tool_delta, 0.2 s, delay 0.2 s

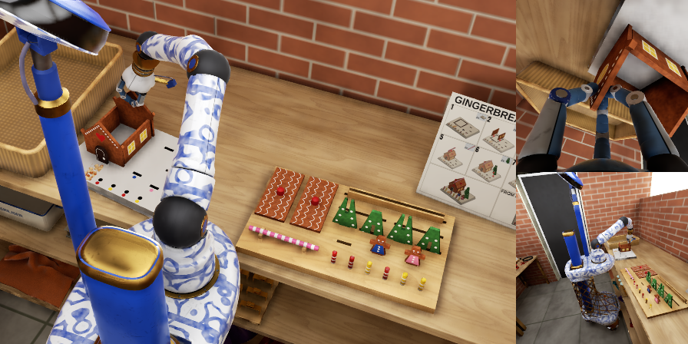R -323 1268 1510, -31 92 24, -50 5 -87, 4, tips 0 -14 146, 5 5 146, -7 5 145. Base. Camera 2216, 2 72 70, 100 -3 0

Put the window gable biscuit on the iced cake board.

R502499505500500500496t500510495i488492492m509494494
